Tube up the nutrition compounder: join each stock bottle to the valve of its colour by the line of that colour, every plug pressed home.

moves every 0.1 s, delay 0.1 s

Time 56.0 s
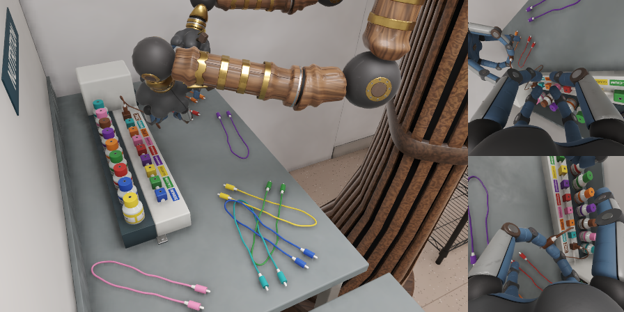C539 R462632501477578442408501538006t500488661i621500675m500513661r384500677e582574561 L462624457493576564576545454028t500524679i524500679m500476679r476500679e571578410

R492481501486471503500 L501501545e493498491
R491488497488477502500 L497499543e485495467
R495498490493487501500 L493495534e478492461
R499504486496493500500 L492491529e473490465
R501506486498496500500 L495486525e477492478
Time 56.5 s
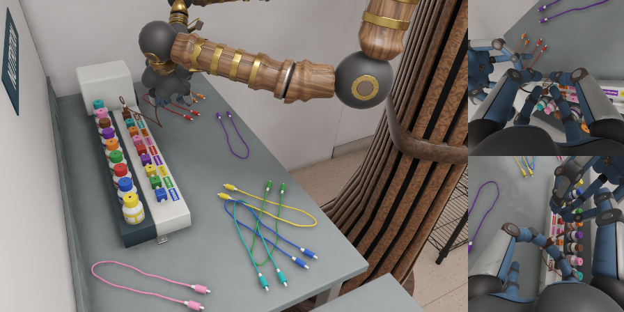C539 R459627498499565424400500502006t500488661i621500675m500513661r384500677e562564571 L461623478494577563577544453028t500523679i524500679m500476679r476500679e567577406

R502507489 L499484522e484495491
R502505494 L501487516e490497497
L501492510
hold
L501498501m501499501
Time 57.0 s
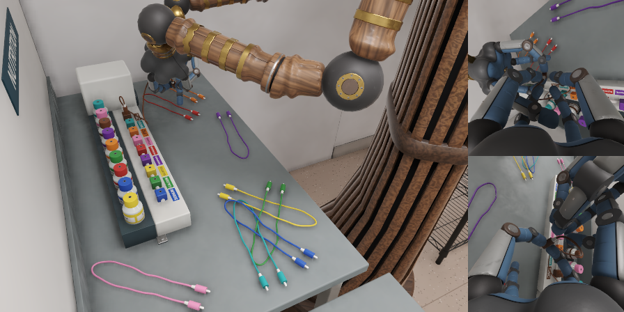C539 R459629494501564423400500499006t500488661i621500675m500513661r384500677e559563569 L459618486494577564577544453026t500523679i524500679m499477678r476500679e559575401

hold
Lm502498501
hold
Lm502497501
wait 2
R502500499
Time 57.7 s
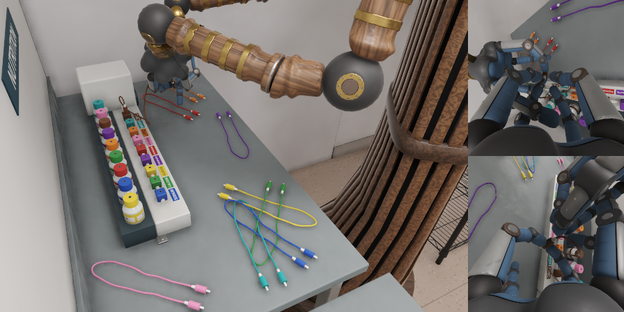C539 R459629494501564424400500499006t500488661i621500675m500513661r384500677e559563569 L459618486494577564577545454027t500524679i524500679m500477679r476500679e560575401

hold
hold
hold
L501501502501501499500
L500504505501503497500
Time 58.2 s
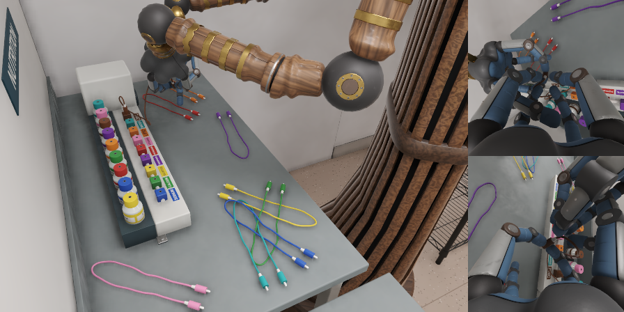C539 R459629493501564424400500499006t500488661i621500675m500513661r384500677e559563569 L459618486494577564577545454027t500524679i524500679m500476679r476500679e560575401

L499507507500504496500m502498501
L499508509500504496500t500497500i497500500m501502500r502500500
L500507508t500494500i495500500m500505500r505500500
Ri498500500m500474477 L501505505500501499500i495500500m499505500
L502502503t500494500i494500500m499505500r505500500
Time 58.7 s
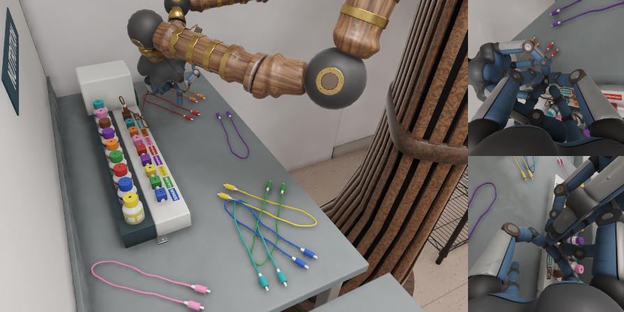C539 R459629493501565424400500499006t500488661i620500675m500513661r384500677e559563569 L458622490502576565577540450021t500520679i521500679m500479679r478500679e551572398

Ri498500501 Lt500494500i494500500m500505500r505500500
Ri497500501 Lt500494500i494500500m500505500r505500500
Li494500500m501505500r505500500
Lt500500499i494500499m501506500r506500500
Li493500499m501506500r506500500
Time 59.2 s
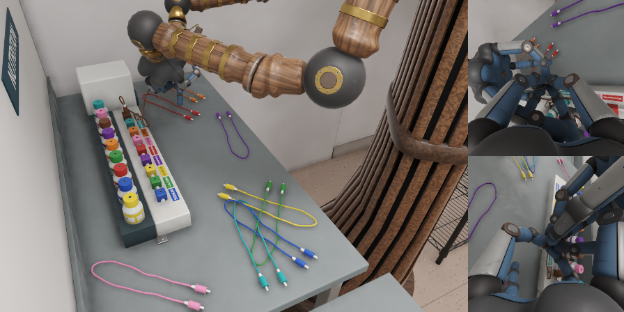C539 R459629494501564424400500499006t500488661i616500677m500513661r384500677e559563569 L458622490503576564577540449008t500513680i513500680m499486679r485500679e550572398

Li499500499m500506499r506500499
Lm500508500r502500499
Lm500509501
Lt500496498i493500496m500510497r507500496
Lt500494497i489500495m500509493r511500495
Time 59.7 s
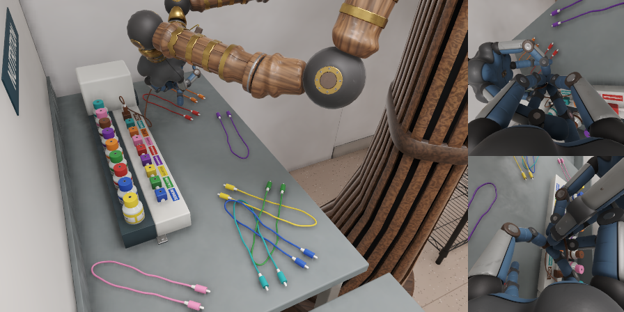C539 R459629493501565424400500499006t500487661i615500677m500513661r384500677e559563569 L458622490503576565577540450003t500515679i512500679m500492682r488500679e550572398

Lm500508492
Lt500493496i490500495m500509492r510500494
Lt500493496i489500494m500511493r511500494
Lt500492496i488501494m501512493r513500493
Rt500516487i502500499m500476479r499500499 Lt500492496i487501493m501513492r514500493
Rt500508492i512500494m500486488r489500494 L502499501t500491495i486501492m501514491r515500491
